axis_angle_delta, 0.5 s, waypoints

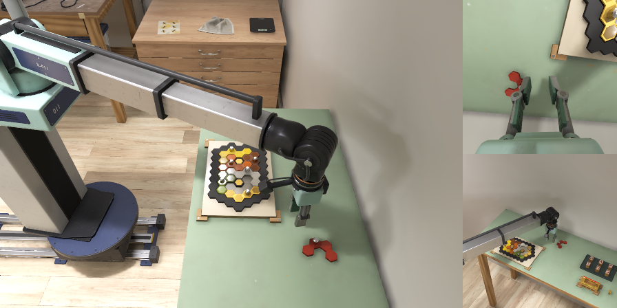R 915 -308 933, -1 0 -100, -32 95 0, 32. Base. Camera 826 -778 1606, -11 69 -72, 99 16 0

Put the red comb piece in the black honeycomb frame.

position: 5.4 -3.3 -2.2; rotation: 0.01 -0.03 1.00 13.4
base: 0.0 0.0 0.0
